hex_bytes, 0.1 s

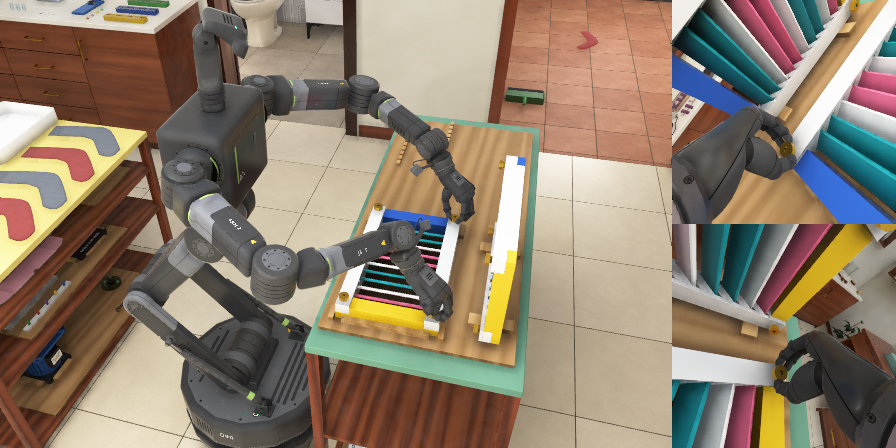R 202 1093 1018, 1 100 1, 79 0 -61, 18, tips 12 30 124, 24 63 125, 6 63 125, -10 41 57, -22 41 52. L 309 1094 1382, 0 100 0, -76 0 65, 18, tips 16 -29 124, 24 -62 125, 6 -63 125, -10 -41 57, -21 -40 52. Base. Camera 1171, -2 63 78, 100 3 0

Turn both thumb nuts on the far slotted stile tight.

7F58077FE7F78019A2F8980C7FE7FF8008008008008008008008008008008008008008008007ED7FE9B5F888008008008008008008017F07FE800800800800800800800800800
